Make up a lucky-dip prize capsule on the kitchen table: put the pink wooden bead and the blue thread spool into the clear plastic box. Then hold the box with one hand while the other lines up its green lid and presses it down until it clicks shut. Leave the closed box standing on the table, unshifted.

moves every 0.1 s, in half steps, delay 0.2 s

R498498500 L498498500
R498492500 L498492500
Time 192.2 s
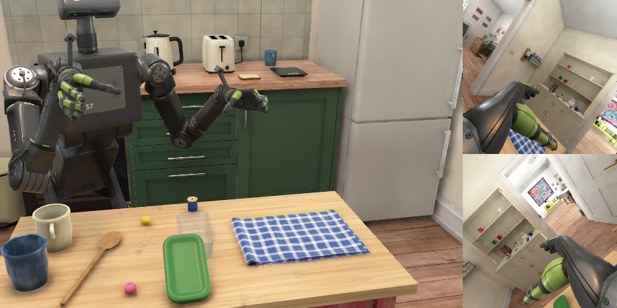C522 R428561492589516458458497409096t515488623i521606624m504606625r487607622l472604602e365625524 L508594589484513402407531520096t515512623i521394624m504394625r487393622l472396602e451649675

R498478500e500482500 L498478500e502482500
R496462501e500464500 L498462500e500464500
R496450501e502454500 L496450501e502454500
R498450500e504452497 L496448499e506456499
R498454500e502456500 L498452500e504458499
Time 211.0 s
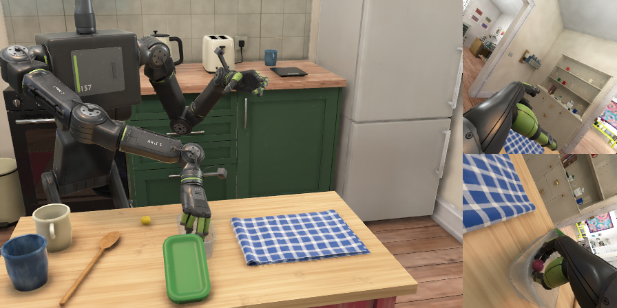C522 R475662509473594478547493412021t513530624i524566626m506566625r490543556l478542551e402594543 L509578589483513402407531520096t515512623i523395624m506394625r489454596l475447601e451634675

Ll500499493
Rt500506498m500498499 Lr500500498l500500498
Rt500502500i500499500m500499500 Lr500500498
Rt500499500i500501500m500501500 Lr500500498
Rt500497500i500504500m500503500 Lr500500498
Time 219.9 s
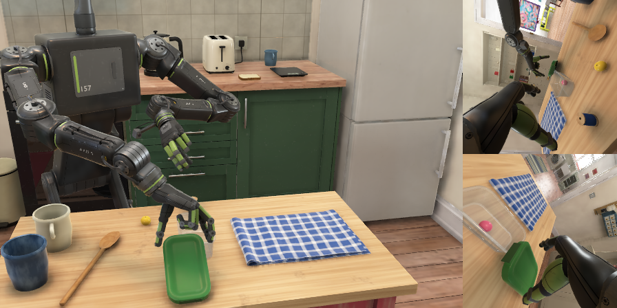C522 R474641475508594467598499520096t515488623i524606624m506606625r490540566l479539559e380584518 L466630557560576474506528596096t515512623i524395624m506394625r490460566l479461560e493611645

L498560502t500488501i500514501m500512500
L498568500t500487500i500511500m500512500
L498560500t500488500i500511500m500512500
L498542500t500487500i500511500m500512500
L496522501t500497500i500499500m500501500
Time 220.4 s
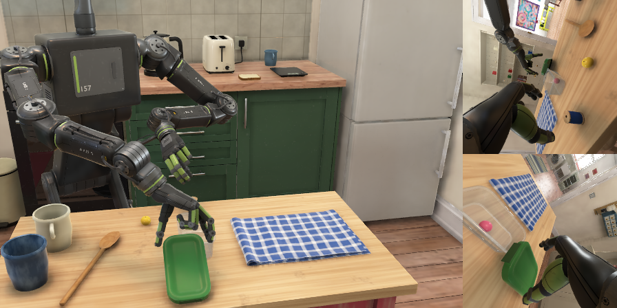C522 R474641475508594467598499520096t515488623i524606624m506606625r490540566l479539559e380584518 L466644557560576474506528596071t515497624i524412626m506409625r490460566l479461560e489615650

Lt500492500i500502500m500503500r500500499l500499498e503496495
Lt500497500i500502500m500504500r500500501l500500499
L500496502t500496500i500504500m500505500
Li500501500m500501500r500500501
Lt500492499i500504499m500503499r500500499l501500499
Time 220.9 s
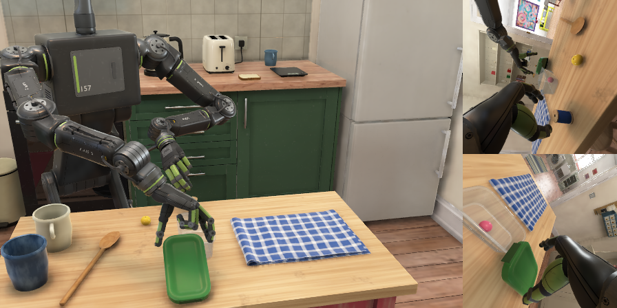C522 R474641475508594467598499520096t515488623i524606624m506606625r490540566l479539559e380584518 L466648557560576474506528596051t515486624i524420626m506419625r490460566l478461559e489615650

Lt499500500i500501500m500501500r500500499l501500500
Lt500496500i500503500m500504500
Lt500504500i500499500m501500500r500500501l500500501
hold
Lt500503500
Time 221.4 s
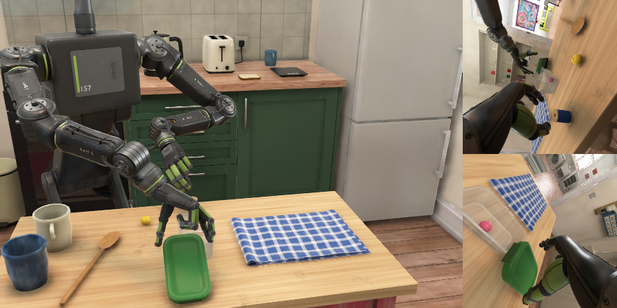C522 R474641475508594467598499520096t515488623i524606624m506606625r490540566l479539559e380584518 L466648557560576474506528596045t515482624i524423626m506422625r490460566l479461559e489615651

hold
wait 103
R497514505500498500500 L504518499
R497530509 L510538498
R497536509 L514544498
R497532507 L512540496
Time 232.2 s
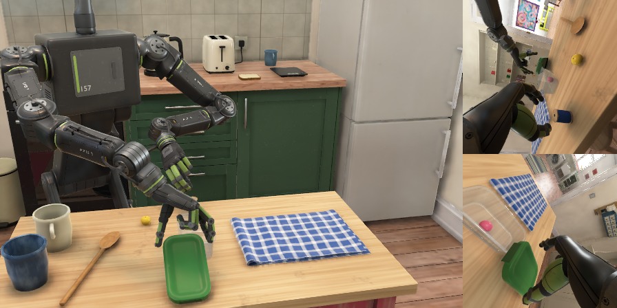C522 R474643475508594467598499521096t515488623i524606624m506606625r490540566l479539559e381586519 L467651557559576474506528596049t515485624i524422625m507421625r490460567l479461560e489616652

R497530509 L510534496
R497524509500498500500 L508528497
L506516499
R494504503 L500504500
Rt501501501
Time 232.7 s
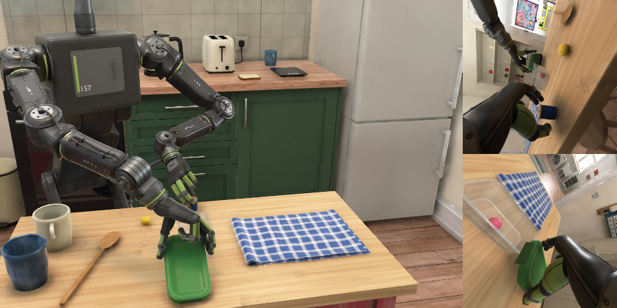C522 R474651477508594467598499521096t514487622i523607624m506606625r490540566l479539559e383589521 L470661556560576474506528596049t515485624i524422625m507421625r490460567l479461560e488617653

Rt501506502i500495502m500494500 Lt500494500i500506500m500505500
Rt501510503i500494502m500498500 Lt500487500i500512500m500512500
Rt501516504i500491503m500496501r500500498l500501499 Li500512500
Rt501522505i500488504m500495501r500500497l501500497 Lt500489500i500511500m500512500
Rt502523505i500487504m500494501 Lt500502500i500502500m500505500
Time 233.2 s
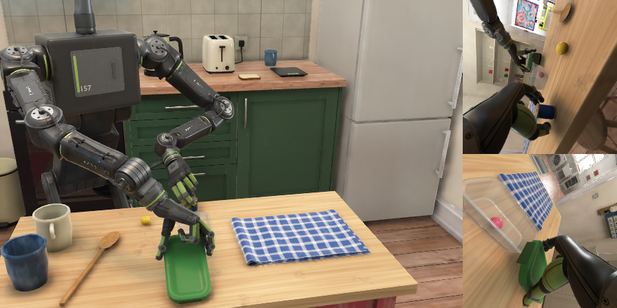C522 R474651477508594467598499521096t514487622i523607624m506603625r490540566l479539559e383589521 L470661556560576474506528596033t515478624i524429625m507428625r490460567l479461560e488617653

Rt503521504i500486504r500500497l501500497 Lt501498499i499501499m499500499r500500499
Rr500500497l500500497 Lt502490497i499503498m499501498r500500497l500499498
Lt502483496i499506498m499503498l501500497
Rm500494500r500500497l500500498 Lm500505498r500500497
R496504503i501488503l500501498 Li499509499m500506499r500500497l501500497
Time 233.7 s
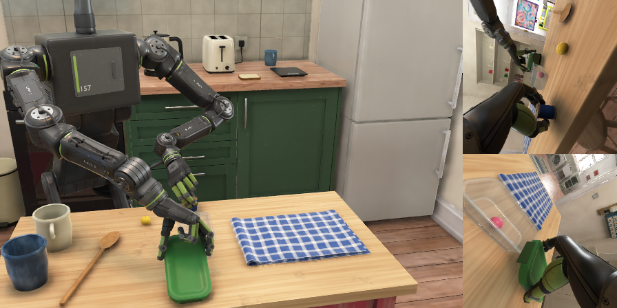C522 R474651477508594467598499521096t514491624i523606624m506602626r491540561l479539555e383589521 L470661556559576474506528596026t515474624i524433625m506433624r490460565l479461559e488617653

Rr500501497 Li499510498r500500497
Lr500500497l500500498
Ri500488503l500501498 Lr500500497l500500498
R496500503r499501498 L498494500
R496482503 L496476503r500499497l500499498
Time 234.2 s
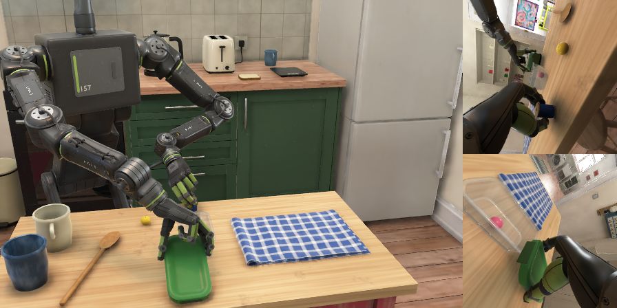C522 R474651477508594467598499521096t514491624i523605624m506602626r491541558l479540553e383589521 L470661556559576474506528596024t515473624i524433625m506434625r491460561l479461555e488617653

R494464501498502500500 L492454503
R481456505492502499500t501518503r500502499l500501500e451474461 L490444500e512486486
R462464518488504498500 L489444496r499499499l500499499
R452472526484504499500 L491444493
R441486534479506497500 L492450491
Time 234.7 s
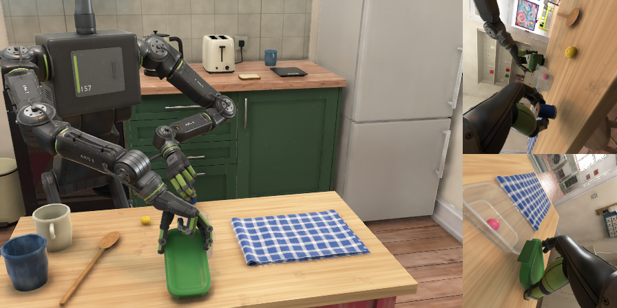C522 R471645477508593463598500520092t515494624i524605624m506598626r490542556l478541551e373585514 L469652556559576474506528596024t515473624i524433625m506435625r491459557l479460552e490615651

R430506542475508496500i499487503 L494456489r500499499l500499499
R428530544475508496500 L495470493
R434548541475506496500 L497486496
R449550533479506495500
R463546522483504497500
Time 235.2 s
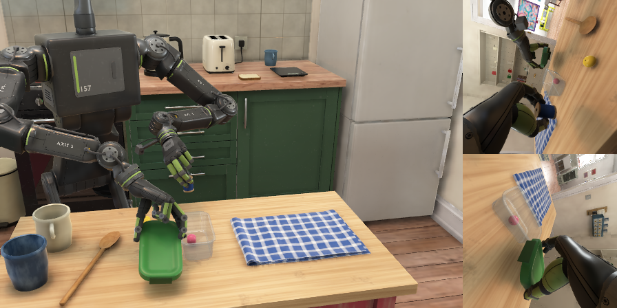C522 R452648486507581442599501513092t515494625i524605624m506598626r490543556l478542551e351589509 L467642554560576474506528596024t515473624i524433625m506435625r490458556l478458551e491614647

R476538514490502500500
R485536509494502501500
R495532505
R498530502t500514503
R498520502
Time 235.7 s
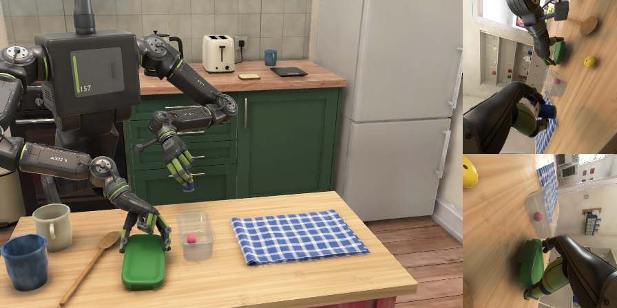C522 R446660489506576435599500510092t515494625i524605624m506598626r490543556l478542551e346599513 L468642554560576474506528596024t515473624i524433625m506435625r490458556l478458551e491614647

hold
Rt502517503m502500501
hold
hold
hold
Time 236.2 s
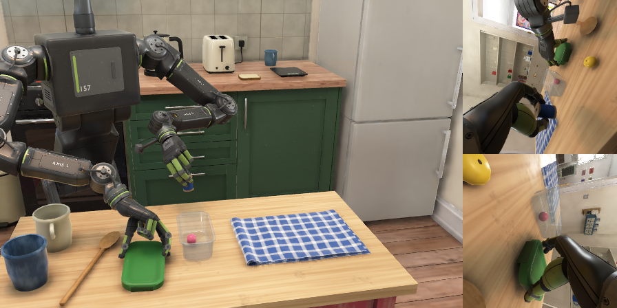C522 R447661490507575435599499510093t513492624i523604624m505597626r490543556l478542551e347600514 L467642554560576474506528596024t515473624i524433625m506435625r490458556l478458551e491614647

hold
Rt503515503m502499501 L502498502
hold
hold
hold
R496506501t502510502i499492502
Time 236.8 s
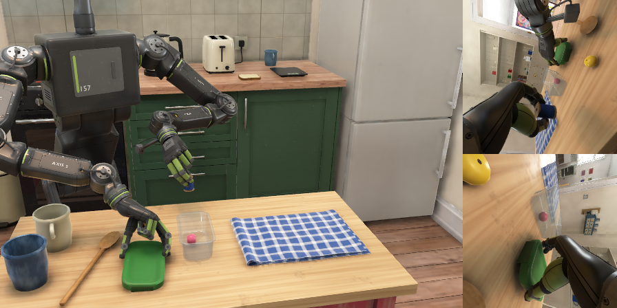C522 R447661490508575435599499510093t513492624i523604624m505597626r490543556l478542551e346600514 L468642554560576474506528596024t515473624i524433625m506435625r490458556l478458551e491614647

R496502501t501502501i500498501m501500500 L499498496
Rt500498500i500501500m500502500 L504498477502500500500
R496498503500500502500t500496499i500503499m500504500 L509498454502498502500
R495482509t500497499i500503499m500505500 L513496429503496504500e494498438
R496462513504500501500m500505500 L515496408503496506500e489494423
R499456504514500502500i500501500m500505500r500499501l500499501 L518496400503496506500e484494417
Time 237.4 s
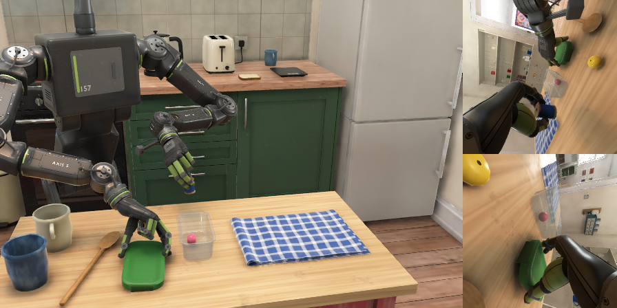C522 R446661490507576435599500510096t513489623i523607624m504599626r490543556l478542551e346599513 L469642547559577476505527596024t515473624i524433625m506435625r490458556l478458551e490614639

R499464496527500504500t501499500i500498501m501504500r500499502l500500503 L520496397503496506500e480492418
R500476486533500505500t502500500m501503499r500498506l500499503 L520496397501496506500e476488417
R501484480535500504500i500498501r500499504l501498506 L520498397501496508500e473484419
R501490480537500504500m501501499r500498506 L519508406503496506500e470486426
R503492479537500504500r500499505l500500503 L519516420501496504500e469488436
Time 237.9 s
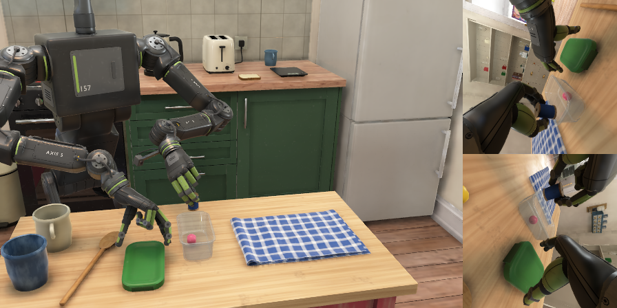C522 R446653489505587452599500510096t514487623i523607624m505605626r490541560l478541554e347588509 L475642519556581481499524597024t515473624i524433625m506435625r490458556l478458551e484611617

R503492479535502504500l500500502 L516538451
R503492479535502502500i501499500 L513558480500500502500
R503494479537500502500r500500501 L512560496
R503496479535500504500l501500501 L510550500
R503496481533500503500 L506538501
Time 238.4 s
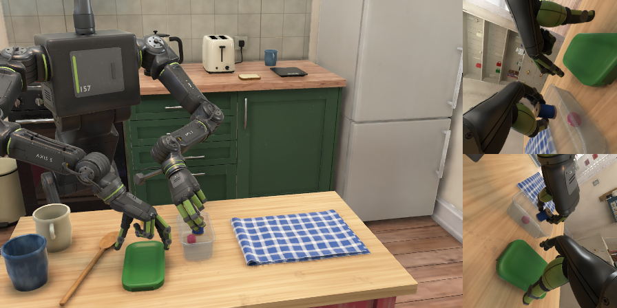C522 R447652483501599487599500510096t515488623i524605624m506606625r490540565l478539559e353585508 L480653504554583484496522598024t515473624i524433625m506435625r490458556l478458551e478612608

R501496484531500503500 L504528501
R500498488523500502500 L502516502
R501498494514500502500 Lt501487496i498510497r500499499
R500498498508500501500
hold
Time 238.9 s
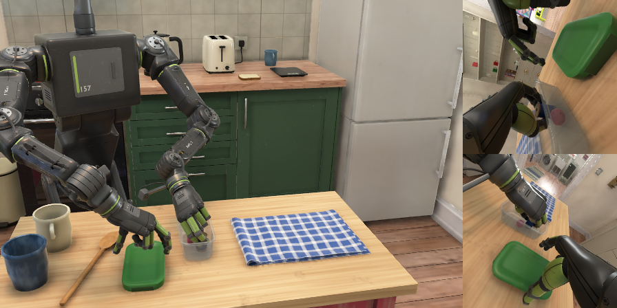C522 R447651480499599510599500511096t515488623i524606624m506606625r490540566l479539559e364588512 L481660503554583483496522598024t515473624i524433625m506435625r490458556l478458551e476614608

hold
hold
hold
R499496504
hold
R499496504
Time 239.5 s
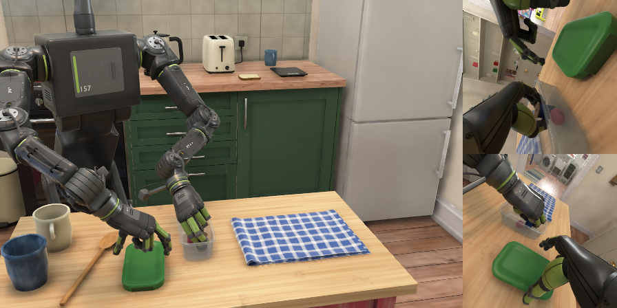C522 R447651480499599513599500511096t515488623i524606624m506606625r490540566l479539559e365588512 L481660503553583483496522597024t514474624i524434625m506435625r490457556l478458551e476614608

hold
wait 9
Lt501493499i499505499m500502499
Lt500499500i500501500m500501500
Lt500502500i500498500m500498500
Lt500504500i500496500m500495500
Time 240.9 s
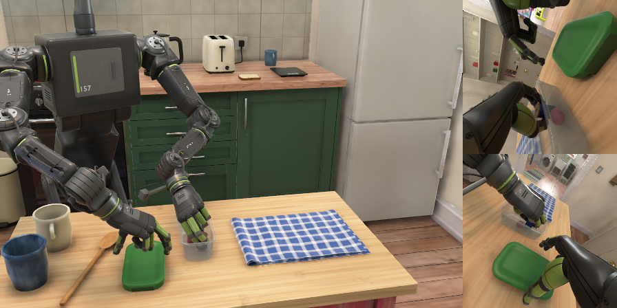C522 R447651480499599513599500511096t515488623i524606624m506606625r490540566l479539559e364588512 L481660503554583483496522597025t514474624i524434625m506435625r490457556l478458551e476614608

Lt500504500i500495500m500495500
Lm500495500r500500501
Lt501501500m500496500r500501502l500501501
Lt501501500i500499500r500502506l501502505
L496484503i500499500r500501504l500502504
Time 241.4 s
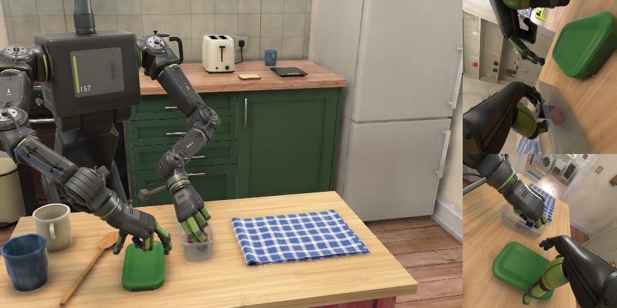C522 R447651480499599513599500511096t515488623i524606624m506606625r490540566l479539559e364588512 L481660503553583483496522597035t514479624i524428625m506429625r490457556l478458551e476614608

L491462506r500501506l501502506
L487434508498498500500t501512500i500488500m500488500r500501505
L484408511496496503500t501524500i500477500m500476500r500501505l501500504e522474496
L486394512493492507500t501524501i500476501m500474501r500500502l500500502e524470496
L492388513488486512500t500517500m500481500r500500501e520476497
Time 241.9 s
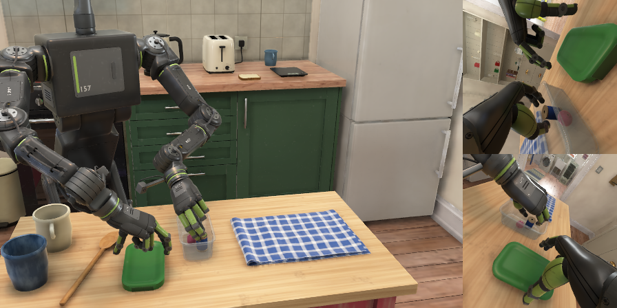C522 R447651480499599513599500511096t515488623i524606624m506606625r490540566l479539559e364588512 L479650504553583483495523597048t515485624i524422626m506421625r490460564l479461558e479611608

L499396516483482519500t500509500i500493500e514484500
L499412520479480522500i500496499e509492503
L499434520479478522500
L499456520479476522500t500501500
L497472521479476522500
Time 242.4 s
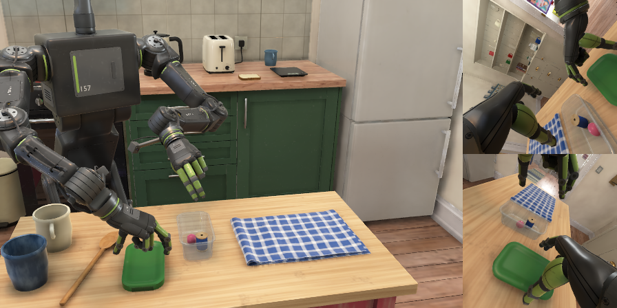C522 R447651480499599513599500511096t515488623i524606624m506606625r490540566l479539559e365588512 L477624508543587477477535591094t515508624i524399626m506398625r490460566l479461559e482607609

L497482521479476522500
L499488520479478522500
L500492522477478522500
L498496523477476522500
L497500521479476522500
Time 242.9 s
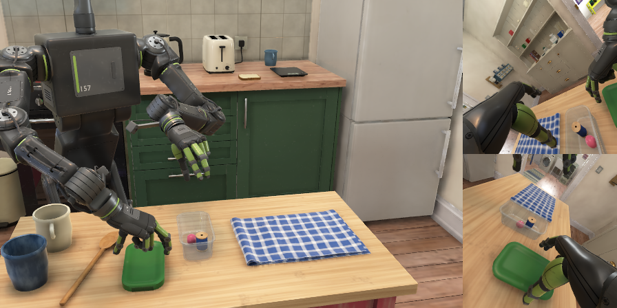C522 R447651480499599513599500511096t515488623i524606624m506606625r490540566l479539559e365588512 L476618513530590468451544575094t515509624i524400626m506398625r490460566l479461559e479614613

L497502521479478520500
L497504521479478520500e485524517
L498506523479478522500
L498508523479476522500
L497510521477476522500
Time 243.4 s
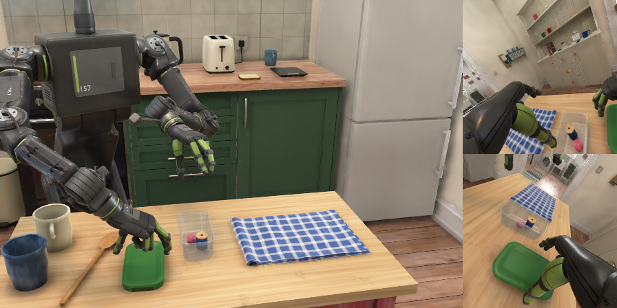C522 R447651480499599513599500511096t515488623i524606624m506606625r490540566l479539559e365588512 L475619517521587455428545553094t515509624i524400626m506398625r490460566l479461559e474621618

L497512521477478522500
L497516521479478522500
L498518523479476522500
L498522523479476522500
L495526521479478522500e475520522
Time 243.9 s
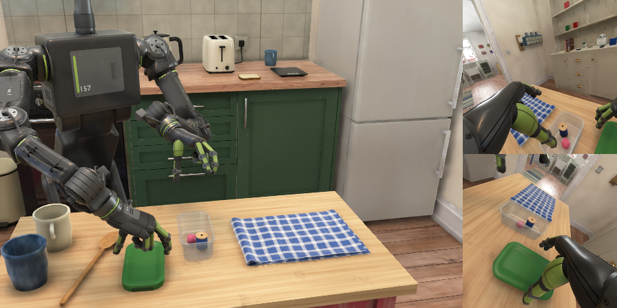C522 R447651480499599513599500511096t515488623i524606624m506606625r490540566l479539559e365588512 L474622522514580441410535527094t515509624i524400626m506398625r490460566l479461559e465629623

L495532521477478522500e494510523
L497540521477476520500e490512528
L497556521479476520500e473520533
L495576521479478522500e461526537
L495590519481482519500e462524539
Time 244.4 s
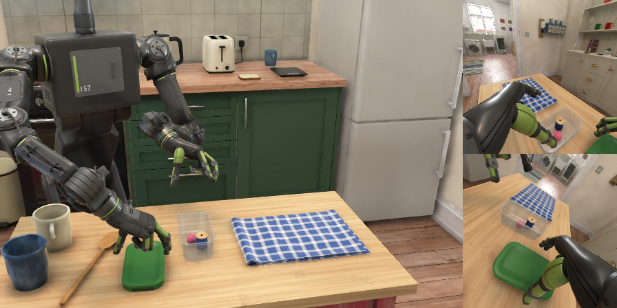C522 R447651480499599513599500511096t515488623i524606624m506606625r490540566l479539559e365588512 L474631527513569429402519500094t515509624i524400626m506398625r490460566l479461559e459634631

L497594517485484517500e465518534
L498582512488486512500e469512523
L498562511491490510500e478508516
R500498502 L497538507495494505500e487504508
L499514504
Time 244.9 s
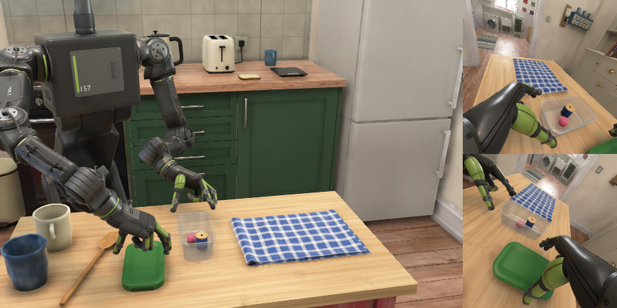C522 R447651480499599513599500511096t515488623i524606624m506606625r490540566l479539559e365588512 L473654531515560421401502483094t515509624i524400626m506398625r490460566l479461559e451639639

hold
L500498502
hold
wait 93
R501514508500498500500 L498512490
R502530512500496500500 L498524476498498500500t500497500i500500499m500503500
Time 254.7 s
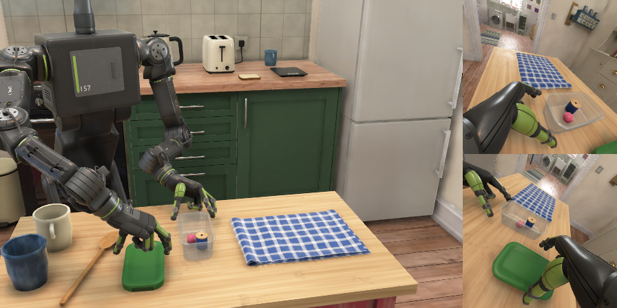C522 R447651480499599513599500511096t515488623i524606624m506606625r490540566l479539559e365588512 L473658531515559421402501481094t515509624i524400626m506398625r490460566l479461559e450639639

R504536512 L501524467t500495501i500498499m500502500
R501532508500498500500 L504518465t500497500i500499499m500503500
R499530508 L505512469t500496501i500496499m500502500
R499524506 L504506473t500491502i500499499m500505500r500500498l500499498
R499514506 L502502486t500502500i500495498m500501500r499500500l501500500
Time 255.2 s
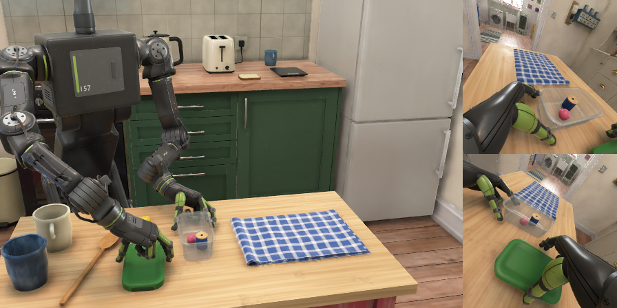C522 R448660482498599513599500513096t515488623i524606624m506606625r490540566l479539559e369592516 L473664523516559421402500481088t515505624i524404627m506400625r490460566l479461559e448638632

Lt500497501i500499500m500504501r500500499l500500499
R498498502t501500500 Lt500492501i500501500m500506500r500500497l500499498
Rt501504501i500492501m500494500 Lt500486502i500503501m500508500r500500497l501500497
Rt500507502i499494502m500498500 Lt500488501i500504501r500500497l501499497
Rt500514504i499492503m500496501r500500498l500500499 Lt500491500i500505501m500505500r500500497l501499498
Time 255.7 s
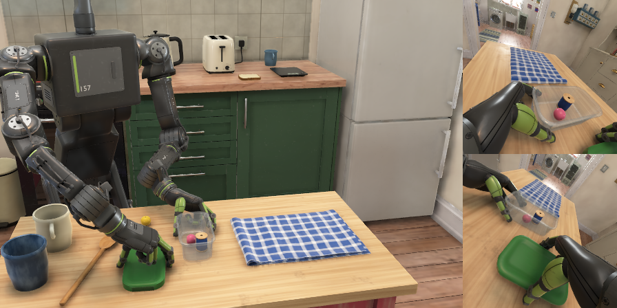C522 R448663482498599513599500513096t515487623i524605624m506605625r490540566l479539559e371593516 L474664520516559421402500481074t515495627i523404627m506408625r490460563l479460557e448638629

Rt500521505i499491503m500495501r500500497l500500497 Li500507501l500500498
Rt500521505i499487503m500493501 Lr500500497l500500498
Rm500493501r500500497 Lt501492499i500507500m500504499l500500498
Rr500500497l501501498 Lt501491500r500499497l500499498
Rl501501498 L500498502t501490499l500499498
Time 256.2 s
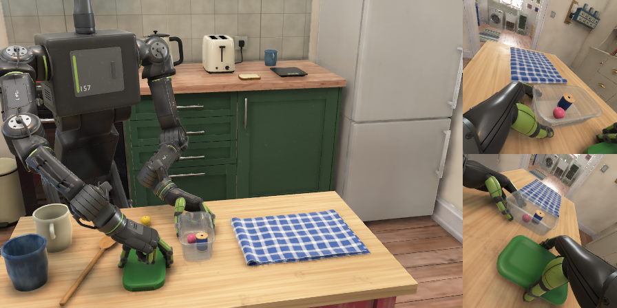C522 R448662482498599513599500513096t515491624i524604625m506603626r490540563l479540557e370593516 L474664521516559421402500481071t515493627i524405627m507410625r490460559l479460554e448638629

Rr500500497l500501498 Lt501488499i499505500m499505500
R498496502 Lr499499499l500499499
R500476502r500501497l500500498 Lt501488499i499507500m500506500
R505452503 Lt501487499i500508500m500508500r499499499
R517426515500500498500l500501498e478460475 Lt501486499i500509500r500498499
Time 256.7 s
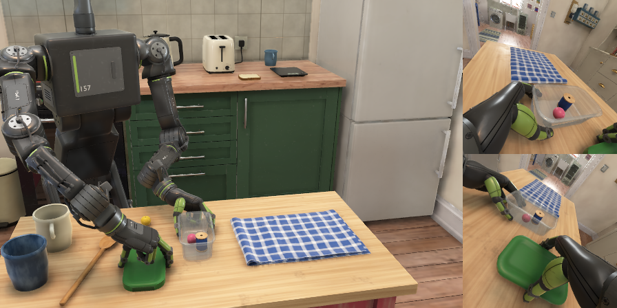C522 R448661482498599513599500513096t514491624i524603625m506603626r490540559l479541554e370593516 L474664520516559421402500481069t515493625i523407626m506411625r490458557l478458551e448638629

R531416531498498498500r499501498l500501498e486454478
R550424546
R566440558496498501500 Lt502484499i499507500
R576454567496498501500r500502499
R578466568496498499500
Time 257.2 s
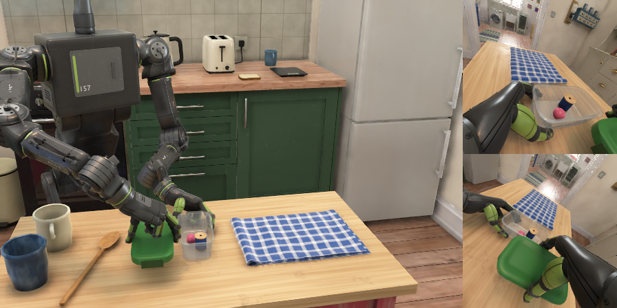C522 R457644489499599511599500514096t514491624i524603625m506603626r490541556l478542551e369583512 L474664521516559421402500481069t515494625i524408626m507412625r490457556l478458551e448638630

R572488565496498499500
R562508557496498499500e556500529
R545522541e545508529
R526524524498500498500e530512521
R508518511
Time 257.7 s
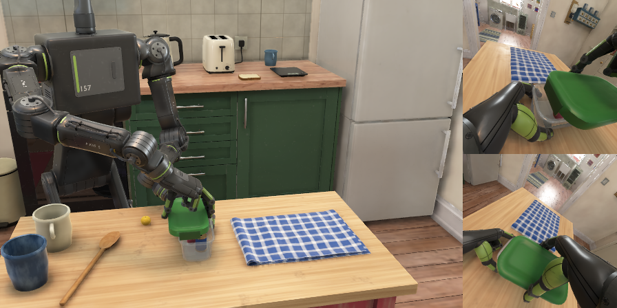C522 R476640505499600507599500516096t514491624i524603625m506603626r490543556l478542551e382582518 L474664521516559421402500481068t515494625i524408626m506412625r490457556l478458551e448638629

hold
hold
hold
R494506501504502497500
R490516500507502495500
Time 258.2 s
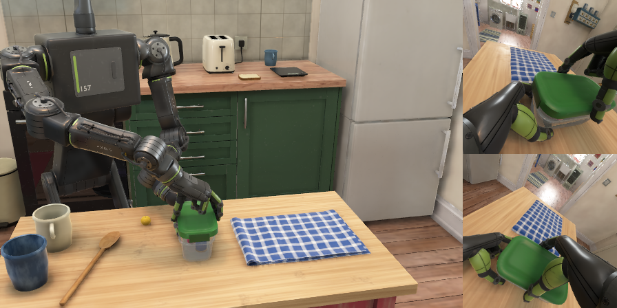C522 R478644507499600507599500516096t514491624i524603625m506603626r490543556l478542551e384583519 L474664521516559421402500481068t515494625i524408626m506412625r490457556l478458551e448638630

R489518498507502495500
R494514501
R499508504500498498500
R503502508
R506500509500498500500t502518504i500488503
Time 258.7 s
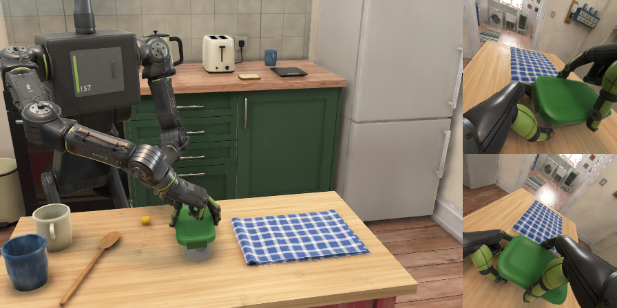C522 R477648507502599511599496514096t514491624i524603625m506603626r490543556l478542551e382587520 L474664521516559421402500481068t515494625i524408626m506412625r490457556l478458551e448638630

R506498509498498502500
R503498508
R501498506497498505500
R501500506495498505500
R501500504495500505500
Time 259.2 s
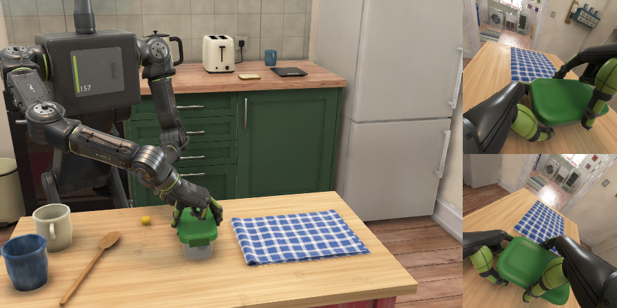C522 R478648508501599510599497516096t515491624i524603625m506602626r490543556l478542551e384586521 L474664521516559421402500480068t516493625i523407625m506412625r490457556l478458551e448638630

R499500504
R499500504498502502500 Lt499485500i500508501
R498502502500504502500
R498502500
R496504499
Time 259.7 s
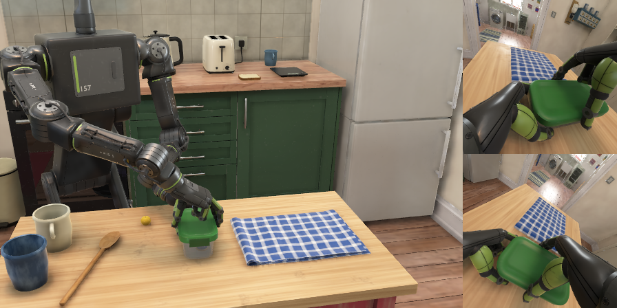C522 R478649508497600507599502515096t515490624i524603625m506602626r490543556l478542551e385586522 L474664521516559421402500480068t516493625i523407626m506412625r490457556l478458551e448638630

R496504499
hold
R496500503
R496500503
hold
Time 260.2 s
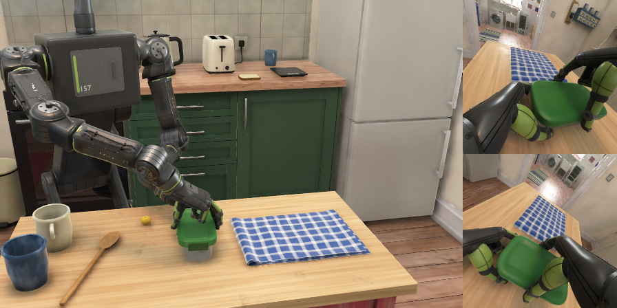C522 R478650508497600507599501514096t515490624i524603625m506602626r490543556l478542551e385586522 L474664521516559421402500480069t515493625i523407626m507412625r490457556l478458551e448638630

Rt500522504i499486503m500492501
R498508502t501531504i499482503m500487500
R498516502t501533503i499481503m500486500
R496522503
R496528503t501534504
R494534503
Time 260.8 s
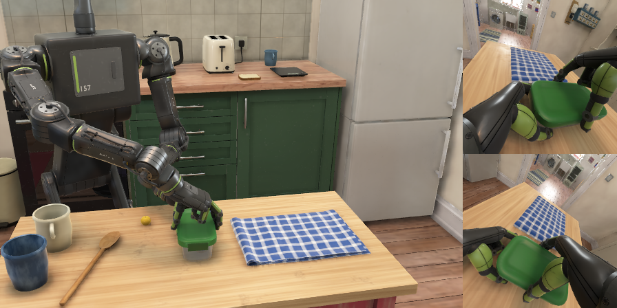C522 R478651508498600508599501514096t515490624i524601625m507601626r490543556l478542551e386587523 L474664521516559421402500480069t514493625i523407626m507412625r490457556l478458551e448638629

R494538503t501536504
Lt503485499m499508499
hold
hold
hold
